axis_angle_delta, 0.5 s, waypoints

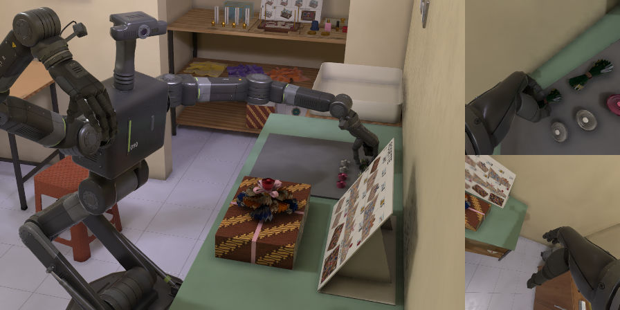R 353 -483 482, 0 0 -100, 100 0 0, 96, tips 15 -12 123, 21 106 124, 4 106 125, -13 107 122, -28 104 102. L 677 525 26, 0 0 -100, -97 -26 0, 16, tips 15 -25 124, 15 -67 126, 6 -44 74, -10 -40 66, -21 -39 59. Base. Camera 1149 -1321 977, -43 78 -45, 87 49 1

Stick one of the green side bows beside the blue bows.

right position: 0.0 0.0 0.0; rotation: -0.15 -0.99 -0.04 0.1
left position: 0.0 0.1 -0.2; rotation: 0.83 -0.50 0.24 0.1; gripper: 1.0; thumb: 0.0 -0.5 0.0; index: 0.0 0.5 0.0; middle: 0.0 0.0 0.0; ring: 0.0 0.0 0.0; little: 0.0 0.0 0.0
base: 0.0 0.0 0.0
